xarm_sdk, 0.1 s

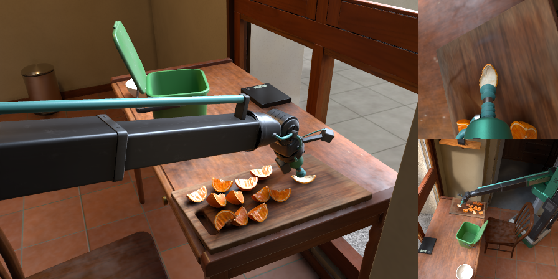R 576 929 56, 24 42 -87, 67 -72 -16, 0. Camera 669 147 612, -35 79 -51, 92 38 -4
arm.set_servo_cartesian([576.0, 929.5, 56.1, -169.5, -27.3, 38.1])
arm.set_gripper_position(0)

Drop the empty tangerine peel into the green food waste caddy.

arm.set_servo_cartesian([578.9, 935.4, 41.6, -169.5, -27.3, 38.1])
